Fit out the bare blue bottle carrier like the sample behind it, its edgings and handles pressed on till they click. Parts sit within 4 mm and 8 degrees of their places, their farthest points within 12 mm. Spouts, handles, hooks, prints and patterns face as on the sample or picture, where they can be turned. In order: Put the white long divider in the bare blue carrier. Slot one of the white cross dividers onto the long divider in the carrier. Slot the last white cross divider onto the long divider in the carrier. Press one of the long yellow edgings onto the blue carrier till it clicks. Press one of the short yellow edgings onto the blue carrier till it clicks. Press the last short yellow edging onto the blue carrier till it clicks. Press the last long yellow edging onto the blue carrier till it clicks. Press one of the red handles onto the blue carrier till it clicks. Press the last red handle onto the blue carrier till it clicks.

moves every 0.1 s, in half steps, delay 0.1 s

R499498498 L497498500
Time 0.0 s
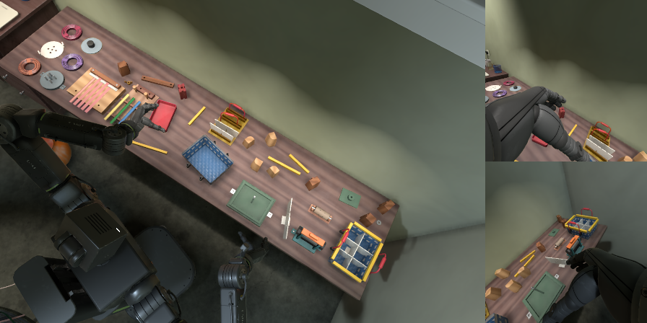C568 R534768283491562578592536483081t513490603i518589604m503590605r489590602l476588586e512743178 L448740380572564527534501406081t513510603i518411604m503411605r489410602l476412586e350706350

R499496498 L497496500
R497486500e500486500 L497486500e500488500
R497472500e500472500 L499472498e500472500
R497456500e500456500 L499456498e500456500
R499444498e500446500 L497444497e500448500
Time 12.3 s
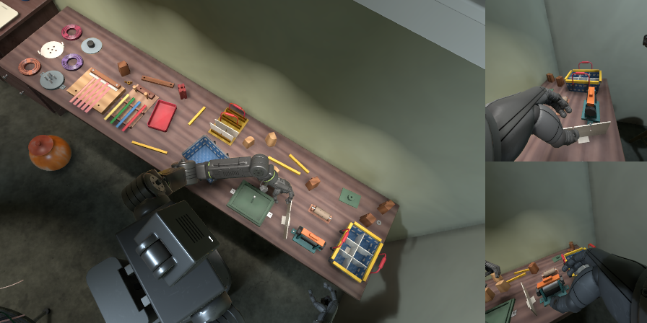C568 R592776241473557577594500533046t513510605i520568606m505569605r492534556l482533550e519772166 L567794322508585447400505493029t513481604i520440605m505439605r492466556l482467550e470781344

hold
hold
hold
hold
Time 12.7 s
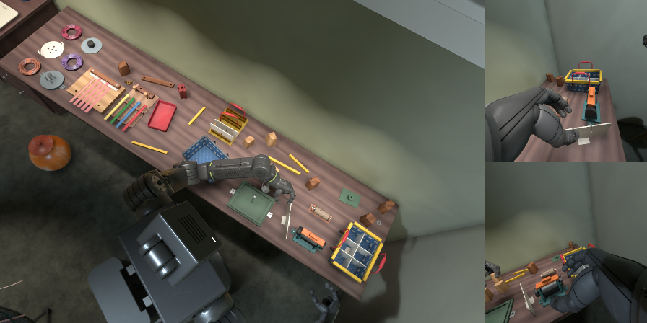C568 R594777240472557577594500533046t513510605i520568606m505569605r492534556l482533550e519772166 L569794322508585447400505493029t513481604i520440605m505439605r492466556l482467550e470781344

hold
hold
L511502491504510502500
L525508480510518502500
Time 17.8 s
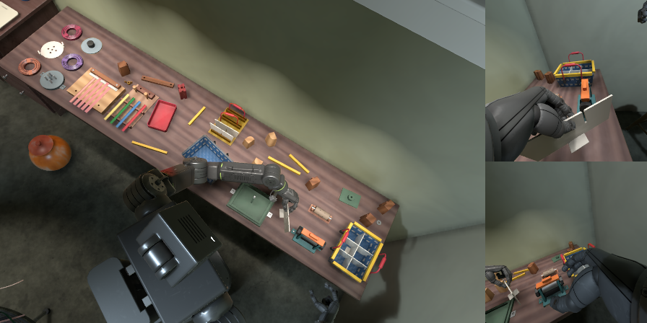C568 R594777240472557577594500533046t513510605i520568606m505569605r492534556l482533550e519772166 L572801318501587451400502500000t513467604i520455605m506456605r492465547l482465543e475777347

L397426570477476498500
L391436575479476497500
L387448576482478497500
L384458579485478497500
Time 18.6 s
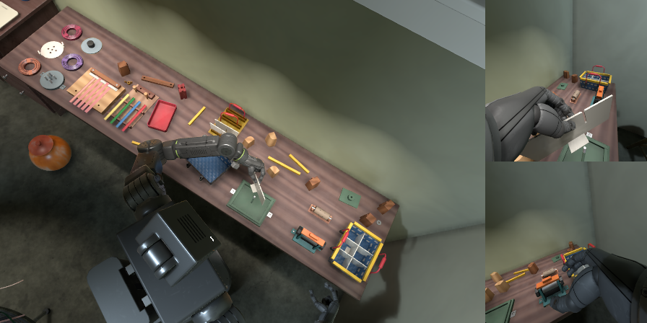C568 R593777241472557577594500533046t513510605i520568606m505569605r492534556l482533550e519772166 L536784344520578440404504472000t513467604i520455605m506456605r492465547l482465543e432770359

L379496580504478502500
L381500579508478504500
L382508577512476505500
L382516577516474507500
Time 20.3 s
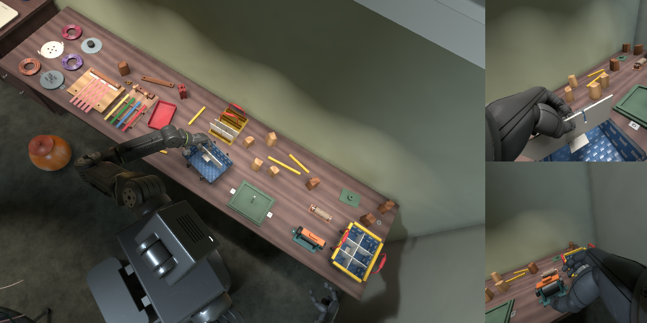C568 R593777241472557577594500533046t513510605i520568606m505569605r492534556l482533550e519772166 L489802377533590472427506432000t513467604i520455605m506456605r492465547l482465543e392759337

L500546500503498503500
L500568500
L500574500
L499576498
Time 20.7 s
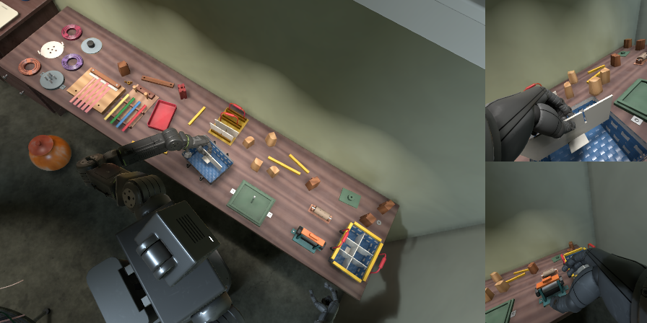C568 R593777241473557577594500533046t513510605i520568606m505569605r492534556l482533550e519772166 L489811377532591473427506432000t513467604i520455605m506456605r492465547l482465543e394762336

L499576498
L499572498
L499566498t502488495r499499499
L497552500
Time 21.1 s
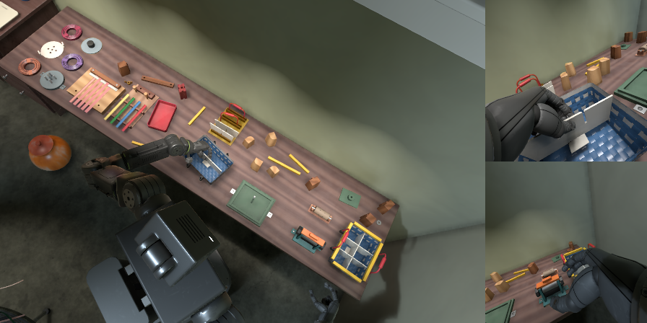C568 R593777241473557577594500533046t513510605i520568606m505569605r492534556l482533550e519772166 L489824376532591473427506432000t513467604i520455605m506456605r492464547l482465543e397766335

L497540500
L498522501
hold
L499504498
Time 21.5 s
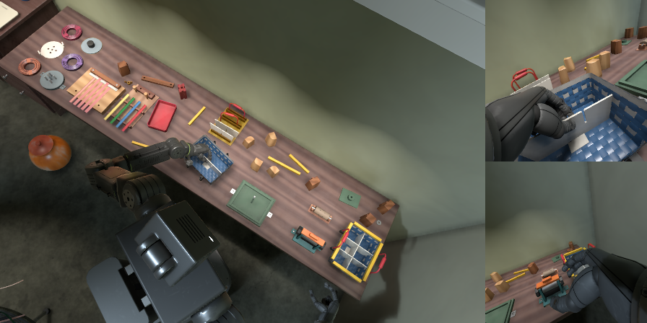C568 R593777240473557577594500533046t513510605i520568606m505569605r492534556l482533550e519772166 L489828377533591473427506432000t514467604i520455605m506456605r491464547l482465543e398767335

hold
hold
R506500523494500499500t500506500i500495500m500494500 L500502500t500494498i499502499m499503499
R514500551489502496500t500511500i500489500m500489500 L500500500t500500501i500501500m500501500
R525500583483502496500t500512500i500488500m500488500 Lt500501500i500499500m500499500
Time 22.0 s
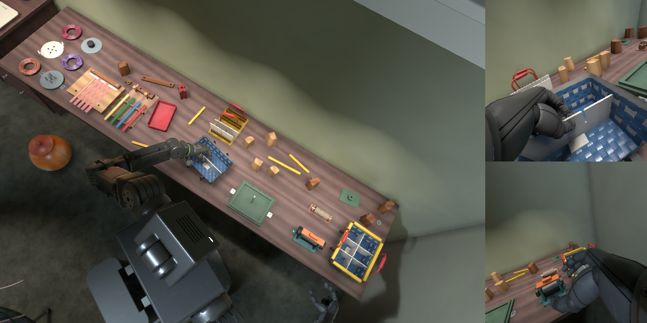C568 R594777242473558577594501533041t513513605i520566606m505566605r492534556l482533550e522772166 L489828376533591474427506432000t514467604i520455605m505456605r491464547l482465543e398767335

R532502604482504494500t500511500i500489500m500489500 L500498500t500502500i500498500m500498500
R536506615482504494500t500504500m500494500 L500494500i500497500m500497500
R537508620482504494500t500504500m500496500e594514572 L499486498t500503500i500497500m500497500
R537512623482504494500t500502499i500497499m500498499e590520592 L497462500t500509500i500492500m500490500r500501503l500502502
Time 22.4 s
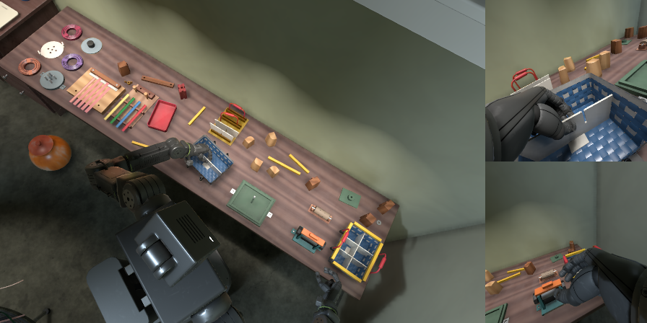C568 R599778259475567570595501532017t513524605i520553606m505554606r492534556l482533550e538772173 L490828377532591474427506432004t514469604i520453605m506454605r491464547l482465543e398767335

R537512623481504493500t501513496i499493498m500493497r500500498l501500498e581524607 L497434500499500498500t499514500i500487500m500485500l500501502
R536518624481504493500t500502499i500498499m500498499r500499500l501500500 L498400501494498492500t499518500i500483500m500482500r500502506l501502504
R537520623481504493500t501508498i500496499m500496499r500500499l500500499 L500378500487496487500t499514500i500485500m500486500r500500504e472464507
R534526622478504492500t499495502i501504501m500503502r500500501l500500501 L503366500479496481500l500500502e475462511
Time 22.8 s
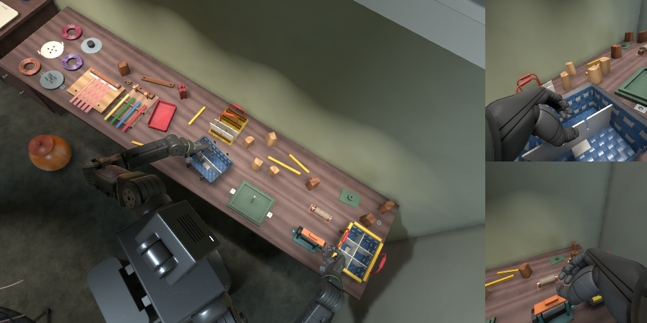C568 R606781280479575563595502530006t513531603i519549604m505549604r492534555l482533550e551776192 L489816377534590472428506431034t513484604i520438605m506437605r491466551l482467546e394763336

R535530620478504492500 L508360501472496476500r500500502l500500501e482468513
R533536618477504491500 L517362502467494473500l500500501
R532540614477506491500 L525370502466494471500l500500501
R528540599477504491500 L533390502464494470500r500500501l500500501
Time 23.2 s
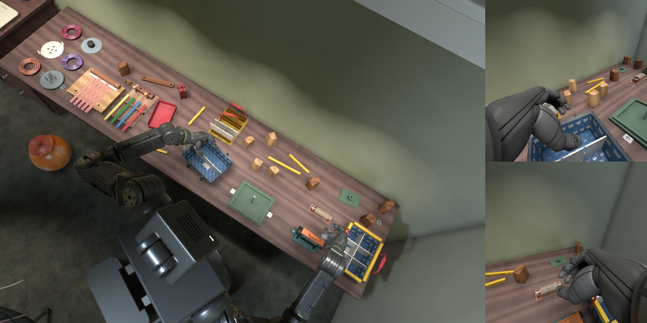C568 R612787300483583553596502528012t512527604i520552605m505552605r492534555l482533550e558776213 L492793377546579460431504428046t512490604i520431605m506432605r491466554l482467548e392758338

R521536579479504494500 L538414502464494470500r500500501l501500501
R511524548 L535444502470494473500l501500501
R505512522495502497500 L528470500478496480500
L516488497487496487500r500501501l500500501
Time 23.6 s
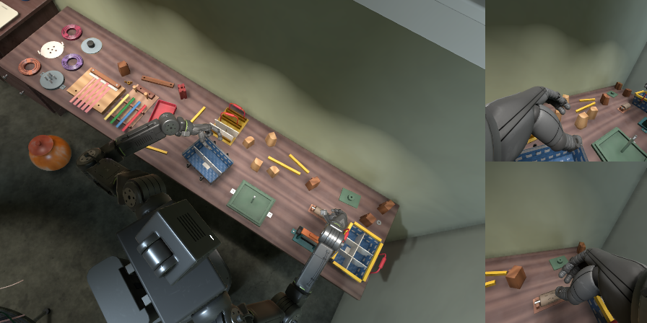C568 R616793312486589544597502526013t512526604i520552605m505552606r492534556l482533550e560774225 L498779378559562449434501425046t513490604i520431605m506432605r491466555l482467549e395760341

hold
L500496497
hold
hold
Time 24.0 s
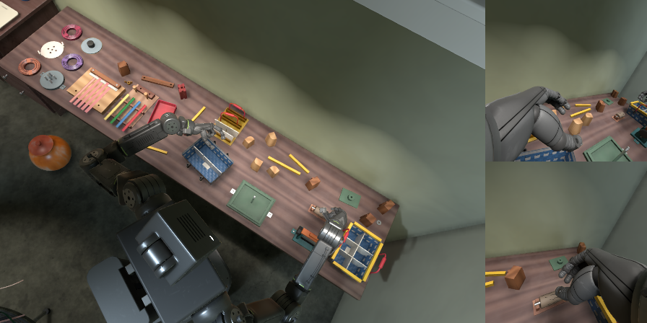C568 R616794312487589544597501526013t512526604i520552605m505552606r492534556l482533550e560774225 L500778377562558447435500424046t513490604i520431605m506432605r491467556l482467550e396761340

hold
hold
R501500494 L501500494
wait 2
L499498496
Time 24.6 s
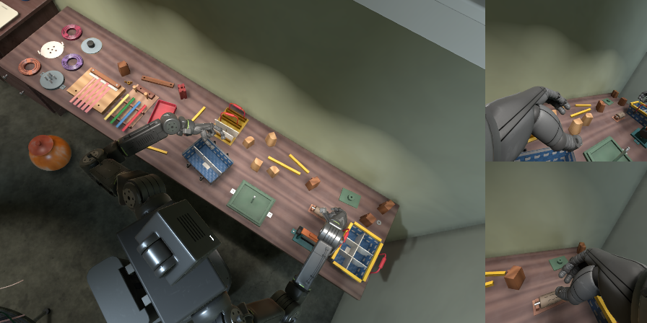C568 R617794312487589544597501526013t512526604i520552605m505552606r492534556l482533550e560774224 L500778377562558447435500424046t513490604i520431605m506432605r491467556l482467550e396761340

hold
hold
B500500503
B500500510
B500500521
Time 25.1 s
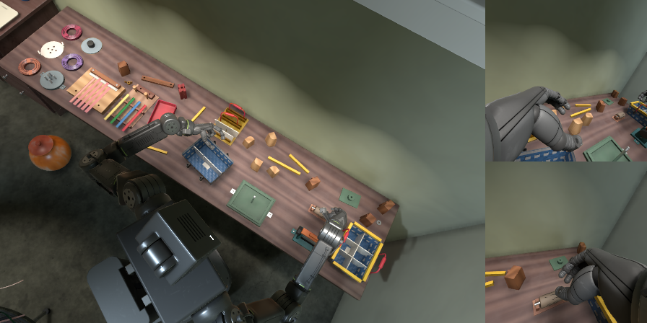C568 R616794314487589544596501527013t512526604i520552605m505552606r492534556l482533550e560774225 L499778377563558448436500423046t513490604i520431605m506432605r491467556l482467550e395761340

B500500533
B500500544
B500500554
B500500563
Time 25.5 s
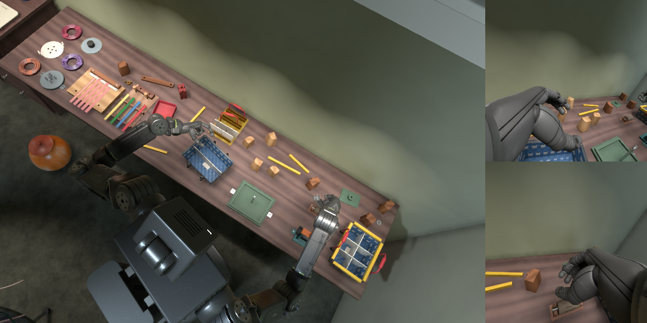C568 R608794331482589542593501538013t512526604i520552605m505552606r492534556l482533550e563774237 L484778381568558455445500416046t513490604i520431605m506432605r491467556l482467550e385761331

B499499570
B499499576
B500500580
B500500583
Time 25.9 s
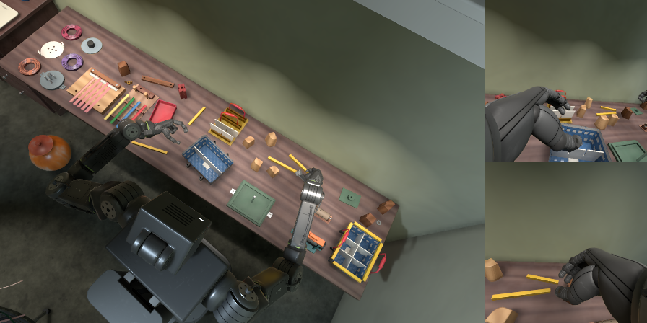C568 R588794359473589537582501557013t512526604i520552605m505552606r492534556l482533550e564774258 L456778381576558471464500407046t513490604i520431605m506432605r491467556l482467550e370761312

B500500583
B499499582
B500500580
R502498496500500500500 B500500576
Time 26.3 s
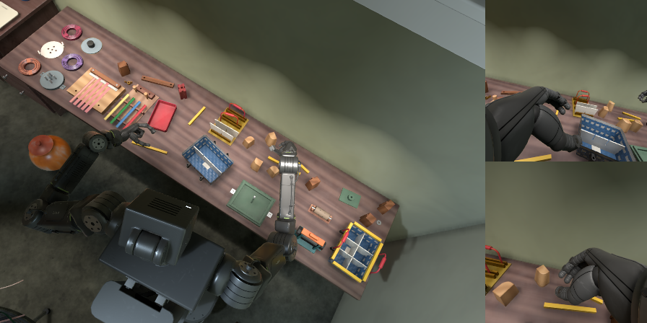C568 R559794385465589530567501574013t512526604i520552605m505552606r492534556l482533550e560774281 L426778376581558489487500401046t513490604i520431605m506432605r491467556l482467550e359761288

B500500570
B499499562
B499500553
B500500543
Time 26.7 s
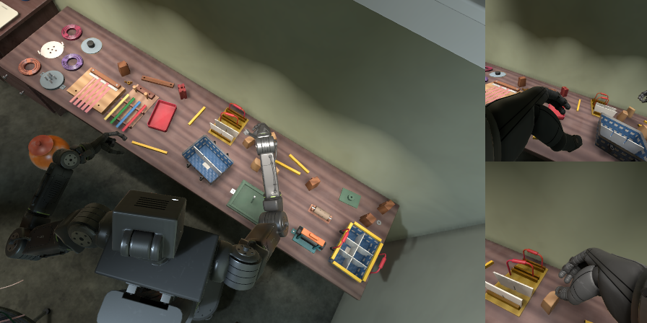C568 R533794400461589523552501585013t512526604i520552605m505552606r492534556l482533550e553774298 L404778367582558504505500400046t513490604i520431605m506432605r491467556l482467550e354761268

L503498497 B500500533
B500499521
B500500510
hold
